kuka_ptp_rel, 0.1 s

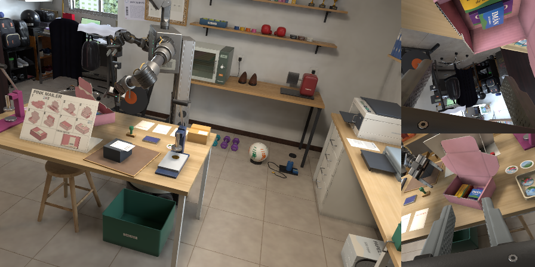R joints -5 66 15 127 -53 25 75, 411 -300 367, 34 87 -35, 89 -42 -19, 34. L joints 60 65 -101 126 -13 -11 29, 403 187 178, 30 -72 -62, 92 6 38, 84. Torso joints 825. Base. Camera 415 2226 914, -28 -86 -42, -96 25 13

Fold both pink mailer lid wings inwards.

R: PTP_REL {A1 0.25, A2 -0.01, A3 -0.23, A4 0.17, A5 0.03, A6 -0.21, A7 0.18}
L: PTP_REL {A1 -0.08, A2 0.14, A3 -0.02, A4 0.01, A5 0.09, A6 0.12, A7 -0.13}
SET_base({forward 0.0, left 0.0, turn_left 1.49})
